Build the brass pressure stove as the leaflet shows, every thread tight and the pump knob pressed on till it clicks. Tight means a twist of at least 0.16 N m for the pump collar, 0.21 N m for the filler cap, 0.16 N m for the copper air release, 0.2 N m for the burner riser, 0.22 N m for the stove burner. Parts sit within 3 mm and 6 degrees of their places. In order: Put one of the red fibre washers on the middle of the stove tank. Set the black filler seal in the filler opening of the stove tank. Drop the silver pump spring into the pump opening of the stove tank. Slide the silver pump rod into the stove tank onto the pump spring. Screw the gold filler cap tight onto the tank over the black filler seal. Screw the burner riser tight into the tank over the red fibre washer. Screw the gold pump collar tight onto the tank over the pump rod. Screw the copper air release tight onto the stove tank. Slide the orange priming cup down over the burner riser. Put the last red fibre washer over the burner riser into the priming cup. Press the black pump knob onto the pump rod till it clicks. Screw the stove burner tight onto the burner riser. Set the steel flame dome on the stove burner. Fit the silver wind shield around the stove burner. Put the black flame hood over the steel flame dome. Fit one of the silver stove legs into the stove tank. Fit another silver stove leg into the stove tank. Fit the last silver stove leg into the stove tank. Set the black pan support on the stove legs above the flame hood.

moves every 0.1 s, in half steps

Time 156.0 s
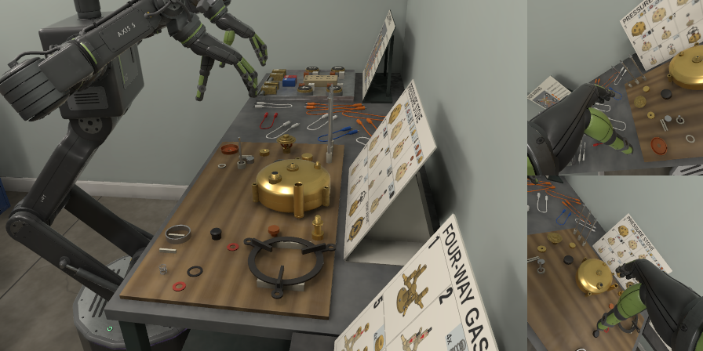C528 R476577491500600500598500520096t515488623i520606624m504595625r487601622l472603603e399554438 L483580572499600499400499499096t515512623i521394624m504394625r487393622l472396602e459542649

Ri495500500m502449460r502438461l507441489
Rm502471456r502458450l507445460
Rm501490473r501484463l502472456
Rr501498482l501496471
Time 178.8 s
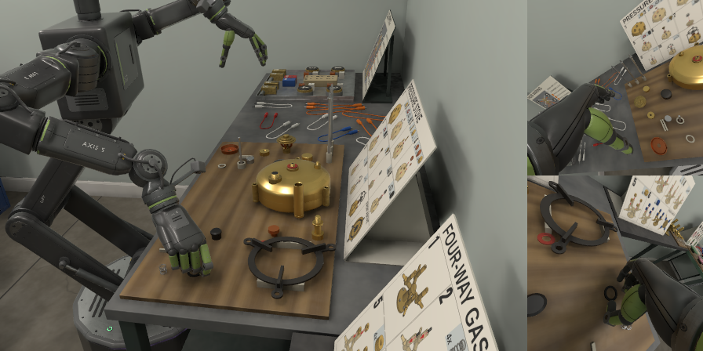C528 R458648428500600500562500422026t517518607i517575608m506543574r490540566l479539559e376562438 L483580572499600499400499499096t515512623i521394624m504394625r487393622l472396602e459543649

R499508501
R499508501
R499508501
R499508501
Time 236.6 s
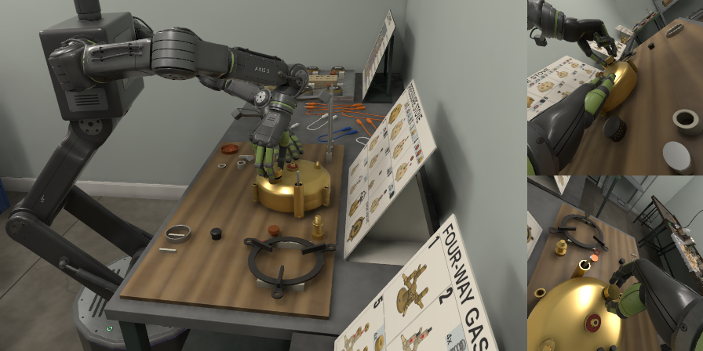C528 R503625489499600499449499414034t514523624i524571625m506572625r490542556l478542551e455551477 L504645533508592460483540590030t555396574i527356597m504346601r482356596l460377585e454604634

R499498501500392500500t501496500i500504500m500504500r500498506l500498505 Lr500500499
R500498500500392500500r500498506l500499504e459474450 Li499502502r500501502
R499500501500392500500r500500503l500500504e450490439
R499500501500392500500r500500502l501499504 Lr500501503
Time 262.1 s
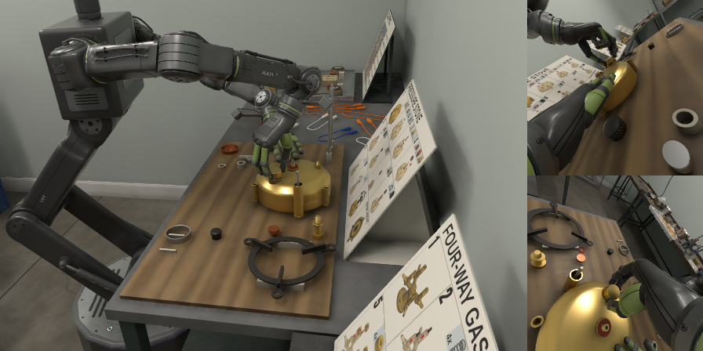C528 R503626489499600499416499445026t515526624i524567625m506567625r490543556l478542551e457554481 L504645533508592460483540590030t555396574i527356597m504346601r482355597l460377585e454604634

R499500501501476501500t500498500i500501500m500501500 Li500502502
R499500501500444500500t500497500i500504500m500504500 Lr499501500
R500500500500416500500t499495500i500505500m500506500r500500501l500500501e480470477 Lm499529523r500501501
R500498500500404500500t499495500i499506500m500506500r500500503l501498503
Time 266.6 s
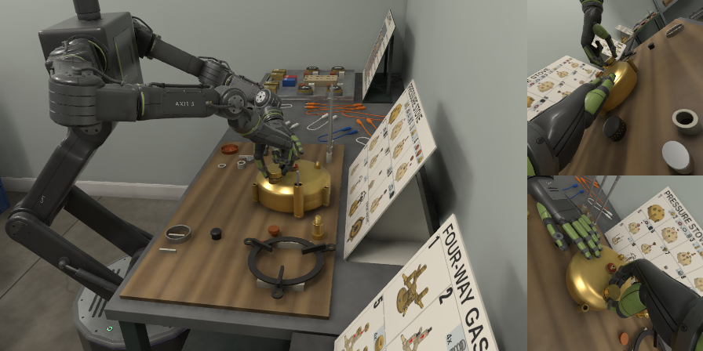C528 R500626489501600500594499533025t514527624i524567625m506568625r490540560l479540555e415561442 L504645533508592460483540590030t555396574i527356597m504346601r482355597l460377585e454604634

R501498501500572500500 Lr500501500
R501498501500578500500r500501497l500501498 Li500502502r500500501
R501498501500586500500
R501498501500592500500e561496530
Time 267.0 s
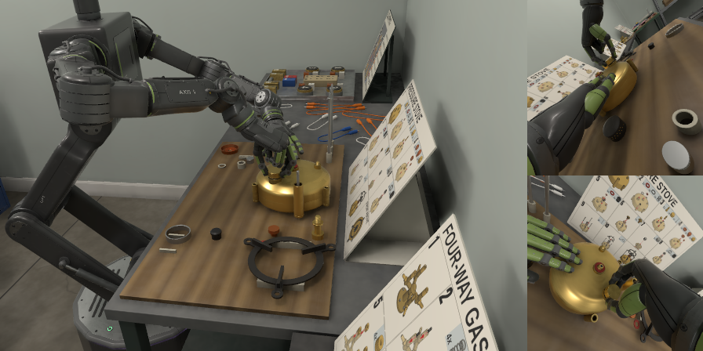C528 R501626489501600500597499477026t514527624i524567625m506568625r490541557l478541552e421561445 L504645533508592461483540590030t555396574i527356596m504346601r482355597l460377585e454604634

R501498501499598501500r500501499l500501499 Li500502502
R501498501499602501500e581494551 Lm500528522r500500499
R501498501499602501500 Li500502502m500528522
R500498500499602501500e573500560 Li500502503r500501500
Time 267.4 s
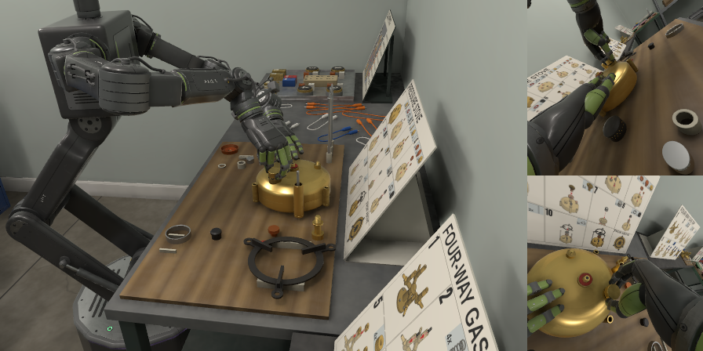C528 R502626490501600500557499418026t514527624i524567625m506567625r490542556l478542551e436561454 L504645533508592460483540590029t555396574i527357597m504346601r482355597l460377585e454604633

R500498500499602501500 Lr500500501
R499498501500602503500t504522493i498489497r500501500 Lm500528522
R499498501500602503500e555490562 Li500502502e506488490
R499498501500602503500e551462566
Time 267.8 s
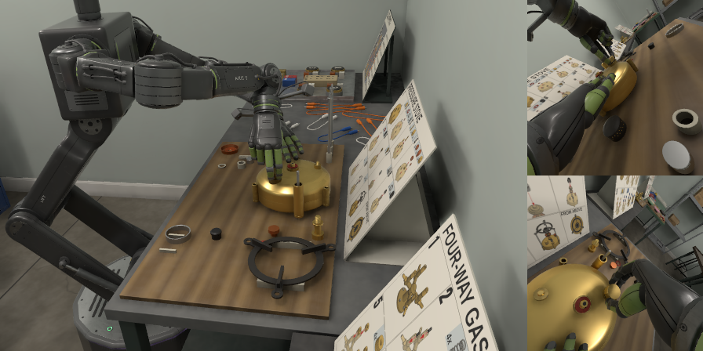C528 R502626490500600499485499401025t515527624i524567625m506567625r490543556l478542551e449561467 L504645533508592460483540590030t555396574i527356597m504346601r482354597l460377585e454604634

R499498501500600503500e542458564 Lr500501501
R499498501501602501500e532474555
R499498501500596500500e527486548
R499498501500562500500 Lr500501500
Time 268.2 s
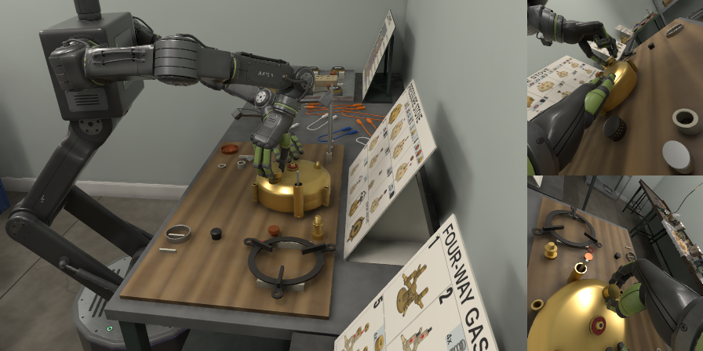C528 R503626489499600499423499437025t516527624i524567625m506567625r490543556l478542551e456555479 L504645533508592460483540590030t555396574i527356597m505346601r482355597l460377585e454604634

R499496501500524500500
Li500502503m499527522
Lr500501501
Rt502517495i498491497m500492497
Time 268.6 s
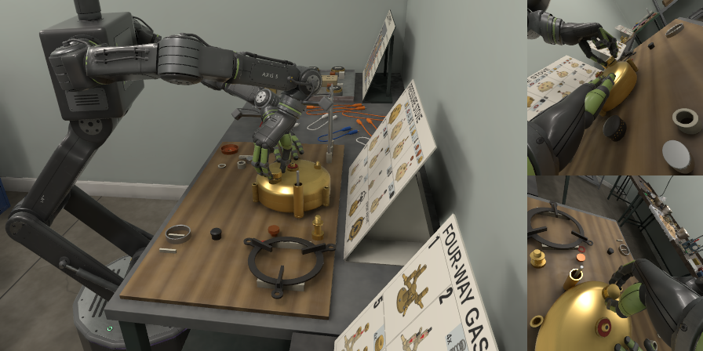C528 R503626489499600499416499445025t516527624i524567625m506567625r490543556l478542551e457555480 L504645533508592460483540590030t555396574i527356597m505346601r482355597l460377585e454604634

R500498500500494500500t501507499i499496499m500497499e500492503 Li499504504
R499498499500486500500t500499500i500501500m500501500
R499498499500454500500t500497500i500503500m500503500 Li499504503r500501502
R499500499500418500500t499496500i500505500m500505500 Li500503502m500528522r501501502
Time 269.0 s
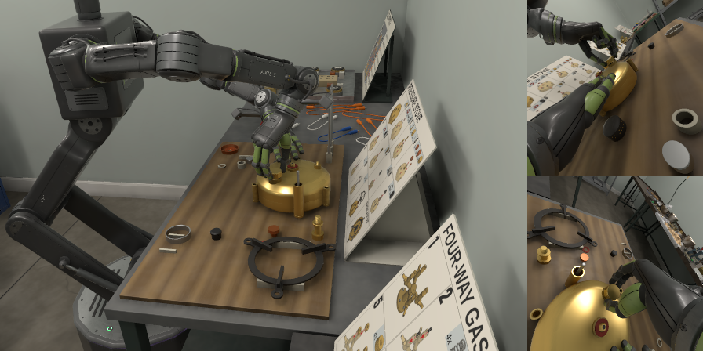C528 R503626489499600499426499433030t517524624i524569625m506569625r490543556l478542551e456553479 L504645533508592460483540590030t555396574i527357597m504346601r482355597l460377585e454604634

R497500500500400500500t499495500i500505500m500506500r500500503l500500502e477466472
R499498501500396500500t499496500m500504500r500499504l501498505 Li500504504r501501501
R500498500500396500500t499498500l500499503 Li500503503
R500500500500398500500r500498505l501498505e454504438 Lm499528522r500501501
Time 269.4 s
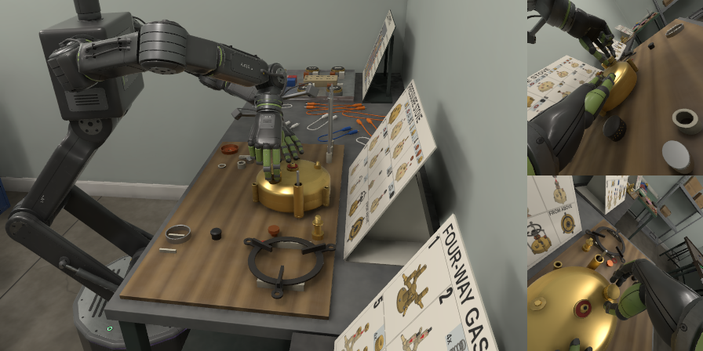C528 R502626490500600499493499400039t515520624i524574625m506574625r490542560l478540555e449547471 L504645533508592460483540590029t555396574i527357597m505346601r483355597l460377585e454604634

R500500500500396500500e442524424
R500498500500396500500r499500503
R499498501500396500500r500500502l500500502e425522428
R499498501500398500500r500500502 Li499502503
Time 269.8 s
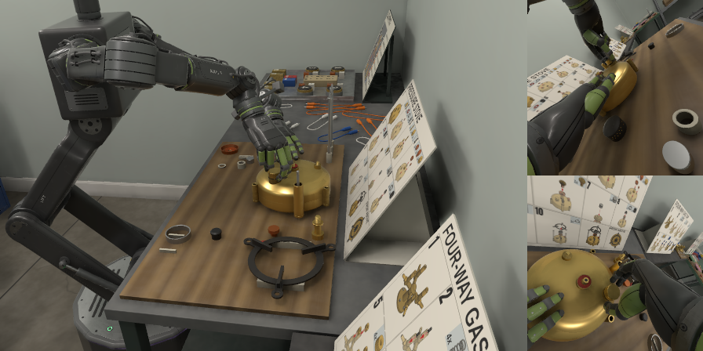C528 R501626490500600499566499425040t515519624i524574625m506574625r490541564l479539559e436551455 L504645533508592460483540590029t555396574i527357597m504346601r482355597l460377585e454604634

R499500499500398500500
R500498497501398499500r500499501 Li500502504
R501500499503408500500
R501500499503420500500 Li500502503
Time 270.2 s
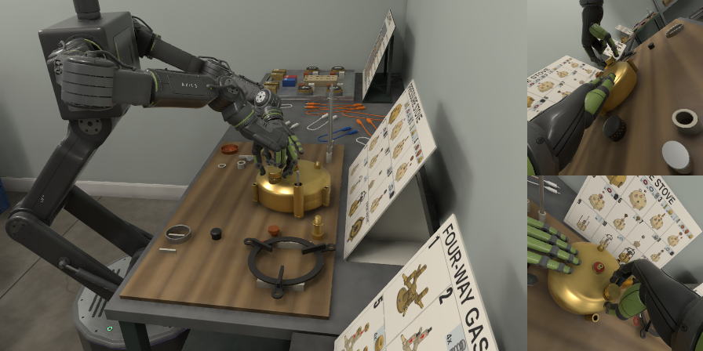C528 R500626489500600499598499481040t515519624i524574625m506574625r490540566l478539560e420555445 L504645533508592461483540590030t555396574i527356597m504346601r482355597l460377585e454604634

R501500499500426500500e471498488 Li500505505m500528522
R503498497500432500500 Li500502502
R504498498503438500500 Li500504504
R503498500503440500500e501520499 Li500502502
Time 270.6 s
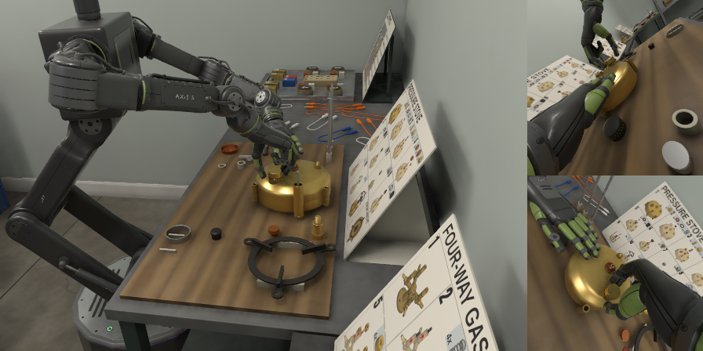C528 R500626489500600499594500534040t515519624i524574625m506574625r490540566l478539560e417555443 L504645533508592460483540590030t555396574i527356597m504346601r482355597l460377585e454604634

R503498500500436500500e504534498 Li500501501
R501500499500432500500e516538503 Li500502501
R501500501500430500500e523538507 Li500502502
R500498503501450499500
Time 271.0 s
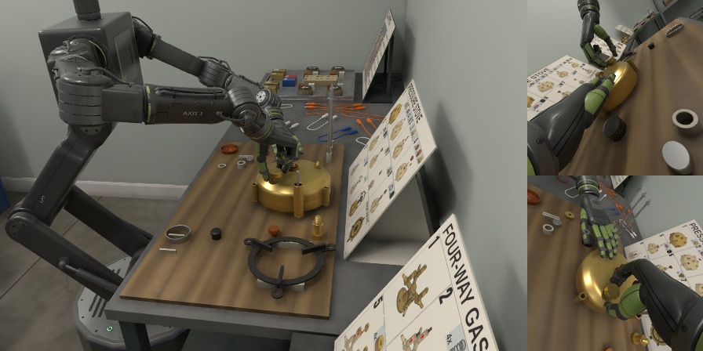C528 R501626488500600500563499577040t515519624i524574625m506574625r490540566l478539560e420563444 L504645533508592460483540590030t555396574i527357596m504346601r482355597l460377585e454604634

R500498503501478499500 Li500502503
hold
Lm500529522
Rt500502500i500498500m500498500 Li500502502
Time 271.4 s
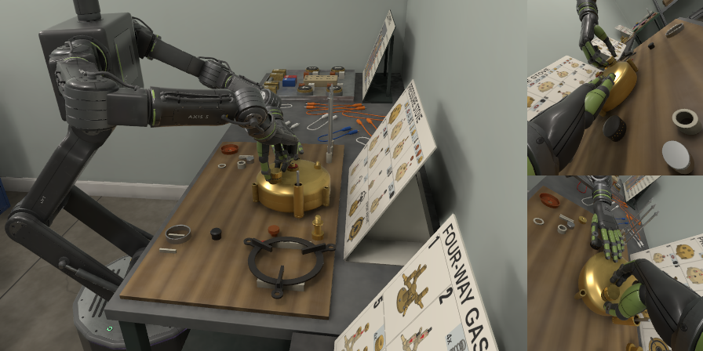C528 R501626488501600501555498583040t515519624i524574625m506574625r490540566l478539560e421564445 L504645533508592460483540590030t555396574i527356597m504346601r482355597l460377585e454604634

Rt500512500i500489500m500489500
Ri500489500m500489500
Rt500502500i499499500m500499500 Lr501500501
R500500500t501511497i498497499m500497498r500500499l500500499 Lm500528522
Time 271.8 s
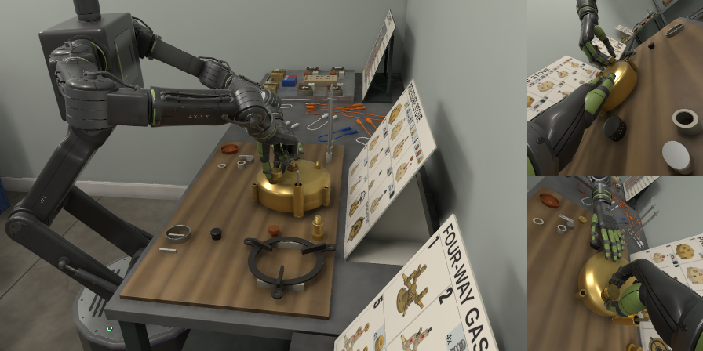C528 R501626488501600501555499583029t515525625i524568626m506568625r490540566l478539560e421564445 L504645533508592460483540590029t555396574i527357597m504346601r483355597l460377585e454604634

Rt502524491i498490496m500491495r500500497l501500497
Rt503532487i498485495m499486494 Lr501500500
R500500503500520500500t503530488i498485495r500500497l501501497 Lr500501501
R500498503499550501500t503531488i498483495m500484494r500500497
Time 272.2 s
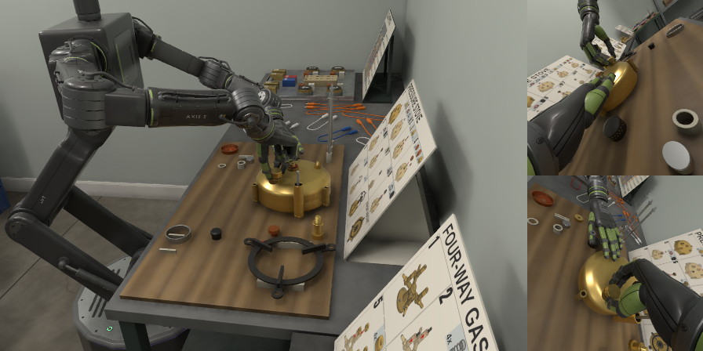C528 R500626488501600501564499577025t515528624i524567625m505568624r490540562l479540556e420564444 L504645533508591460483540590029t555396574i527357597m504346602r483355598l460377585e454604634

R501498501499566501500r500500497l500500498 Lm499527522r499500500
R501500501500568500500r500500497l500500498
R499500501500568500500 Lr500501500
R499500501500570500500r500501497l500501498 Lr500500499
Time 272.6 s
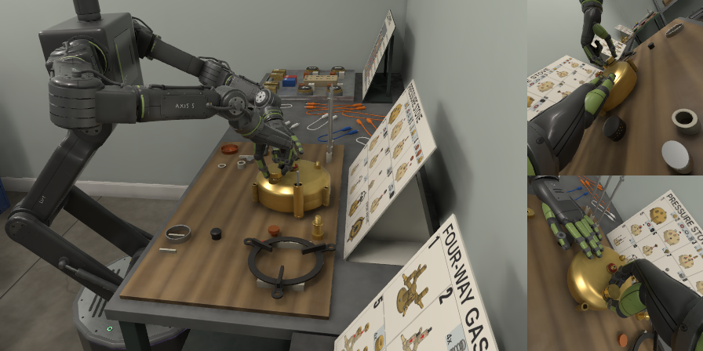C528 R500626489501600500593499536025t514528624i525566625m507568625r490540559l479540554e415562442 L504645533508592461483540590030t555396574i527356596m504346601r483355598l460377585e454604634

R500500500500572500500
R500498500500576500500 Lm500528522r499500498
R501498501499582501500t505531488r499501499l500501498 Li500502503r499500498
R501500501499590501500 Lr499500498
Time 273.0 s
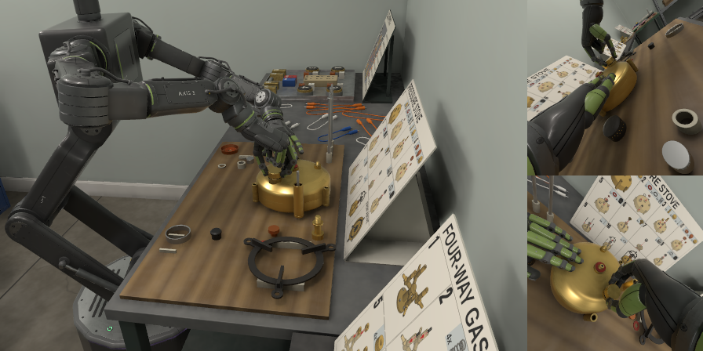C528 R501626489500600500598500479025t514527624i525566625m507568625r490541557l478541552e419562444 L504645533508592461483540590030t555396574i527356597m504346601r482355598l460377585e454604634

R501500501500598500500 Lr499499497
R501500499500602500500t507531488r500502499 Li500503503m500528522r499499496
R501500499499602501500 Li500504503r499498495
R500500497499602501500t510532487i497486495m498483493e579500559 Li500503503r500498496
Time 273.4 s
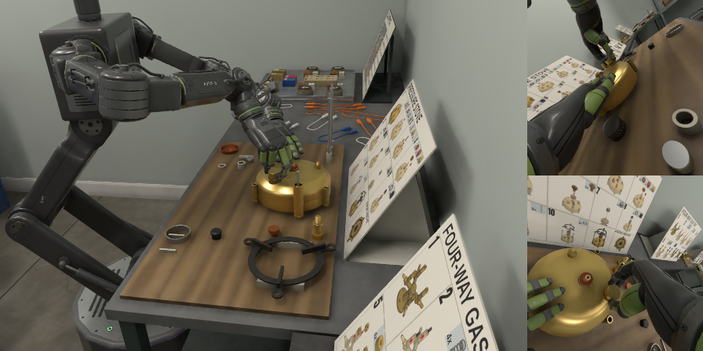C528 R502626490501600500559499419024t508528623i525565625m508568625r490543556l478542551e433563452 L504645533508592460483540590029t555396574i527357597m504346601r482354595l460377585e454604634

R499498499499596501500t513532487 Li500502502r501500501
R500498500500466500500 L500500500500500500500r501502504
Rt518531488i496485495m499486495
L496506499i500499500m500525518
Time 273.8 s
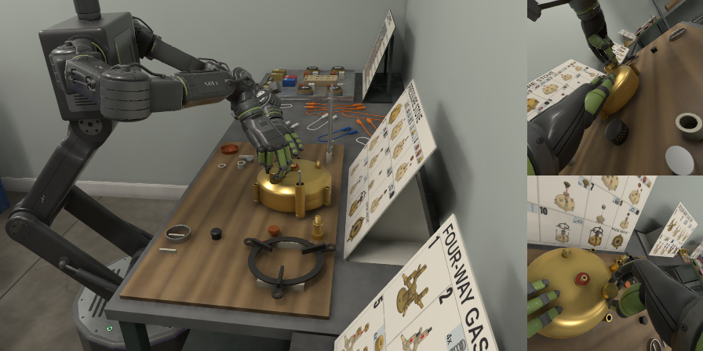C528 R501626489501600500562499422023t514528624i525568625m506564624r490543556l478542551e434563453 L504643532509590457484544588024t555396574i527358599m503355610r483355597l460377585e453606634

Ri496481494m500489496 Li500498498m501519513
Lm502518512
Lm502517511
R499498501500500500500 Li500501500m502515511
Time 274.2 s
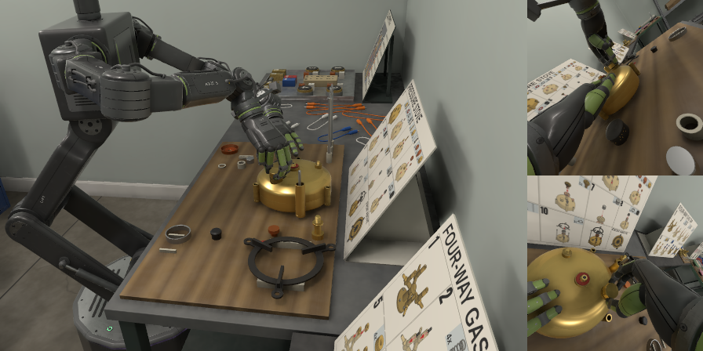C528 R501626489500600499562499422023t514528624i525568625m506564624r490543556l478542551e434563453 L504643532509590457484544588024t555396574i526359600m503355610r483355598l460377585e453605634

Li500501500m502515510
Li500497496m502514510
Lm502513509
R499498501500500500500 Lm501514511
Lm501513510
Lm501512509
Lm501511509
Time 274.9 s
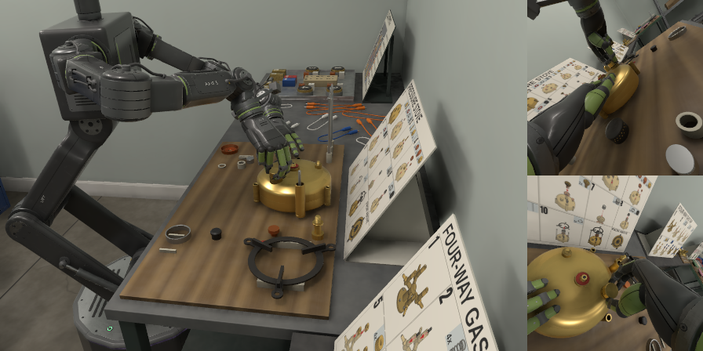C528 R501626489500600499563499422023t515528624i525568625m506564624r490543556l478542551e434563453 L505644532509590458483543589025t555396574i526360601m504353608r483355598l460377585e453605634

R499498501 Lm501510508
Lm501508508
Lm501508507
Lm501507506
Ri496480493m500490495 Lm501506506
R500498503500500500500t505518495i497488497m500494498 Lm501505505
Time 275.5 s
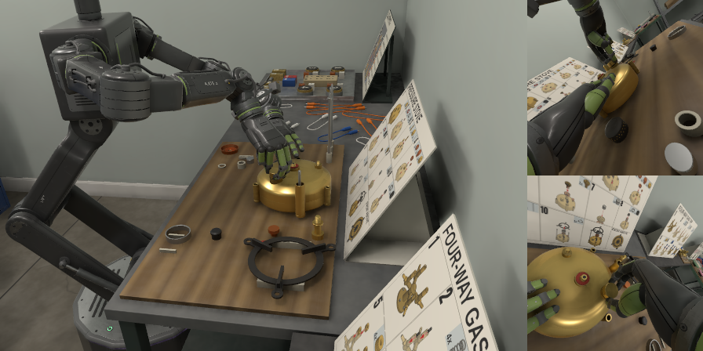C528 R501626489500600499563499422023t515528624i525568625m506564624r490543556l478542551e434563452 L505644533509590458483543589026t555396574i526359601m505350606r483355598l460377585e453605634

R503498505t500502500i500499500m500499500 Lm501504505
R505498507501500499500t500498500i500502500m500502500 Li500501500m501505505
R502500507t501497500i500504500m500504500 Li501497496
Rt502491500i500509500m500509500r500499502l500499501 Lm500505505
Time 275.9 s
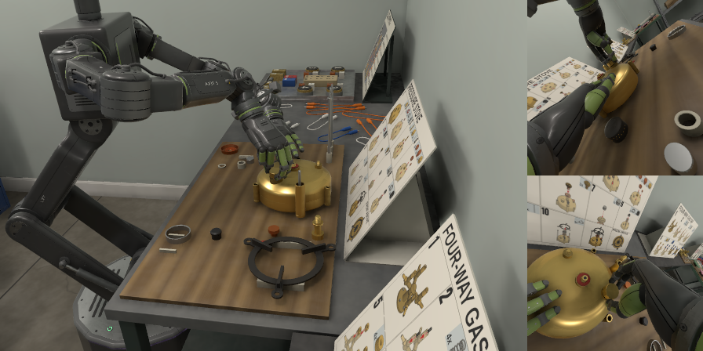C528 R501626489501600500563499422029t514525624i525570625m506567625r490543556l478542551e434563453 L504644532509590458483543589026t555396574i526360601m505349605r483355598l460377585e453605634

Rt502490500i499508500m500511500r500498504l500499504 Li501496494m500505505
Rt501493500i499503500m501509500r500497505l500499503 Lm500505505
Rt500498500m501503500r500499506l501499505 Li501497495m500504504
R497490500l500500503 Li500501500
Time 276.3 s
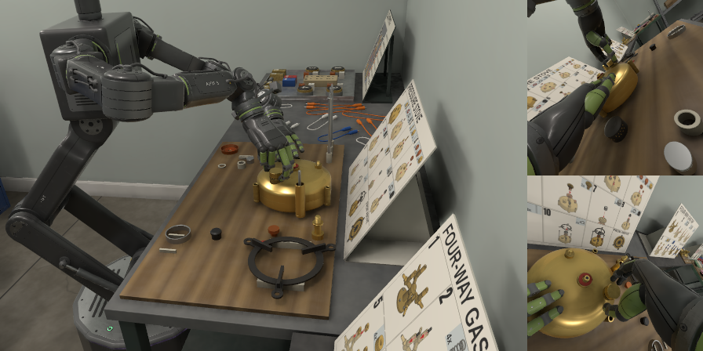C528 R502627490501600500563499422046t515516624i524577626m506578625r490540562l478540555e434563453 L504645533508591459483542589028t555396574i527358599m505348604r483355598l460377585e453605634

R499474501r500501503l500500503 Lm500504504
R501454496500496500500r500500502 Li500499499m500504503
R506438487500490500500t500501500r500500502l501500501 Li500497497
R515434471500484500500l501500501 Li500497496m500502502
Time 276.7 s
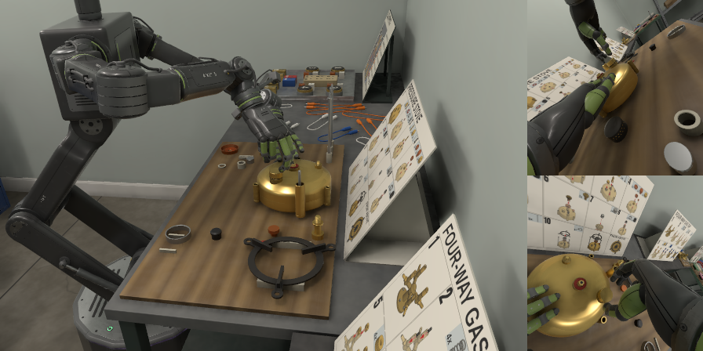C528 R502618488501600500565499424045t515517624i524576626m507577625r490541565l478540558e432561451 L504645532508591459483542589028t555396574i527358599m505348603r483355598l460377585e454605634

R528442450500474500500r500500501 Li500498497m500504504
R537458437500466500500l500499501 Li500497496m500504504
R540474431500462500500 Li500499497m500503504
R539488433499462499500e471496485 Li500500499m500502503
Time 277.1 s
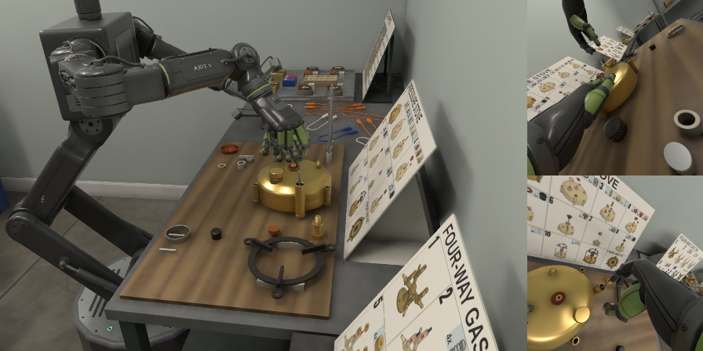C528 R510609476500600500581500441044t515517624i524576626m507577625r490541566l478539559e425559447 L504645532508591459483542589029t555396574i526357598m504348603r483355598l460377585e454605634

R537500434499462499500 Lm500503504
R539512433500462500500 Li500499498m500503503
R539530433501462499500 Li501498497
R535548440500466497500 Li501498496
